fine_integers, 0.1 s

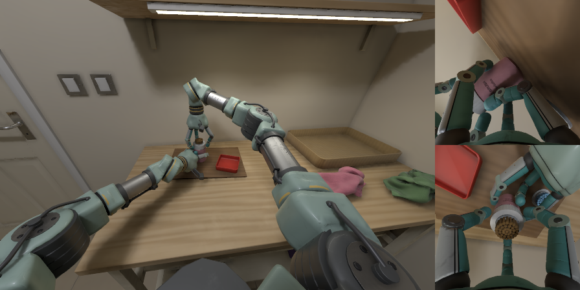R 605 -364 103, 0 0 -100, 78 62 0, 64, tips 0 -40 146, 34 20 146, -34 20 146. L 597 -352 33, 45 -79 -42, -20 37 -91, 55, tips 0 -28 100, 34 -18 153, -35 -18 153. Base. Head -39 31. Camera 96 -59 454, 66 -54 -52, -63 -77 0
60492,-36406,10280,-13640,-28299,-18,6383,0,-4013,14630,3446,1981,14610,-3439,2016,14624,59692,-35171,3335,-6172,23569,-15055,5475,0,-2799,9980,3426,-1765,15269,-3521,-1811,15287,0,0,0,-6854,5446

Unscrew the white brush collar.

60482,-36394,10216,-13606,-28310,-21,5595,0,-3613,14630,3046,1781,14610,-3039,1816,14624,59679,-35216,3079,-6194,23623,-14997,3926,0,-2796,9981,2032,-1320,15048,-2043,-1308,15067,15,6,3,-6851,5445
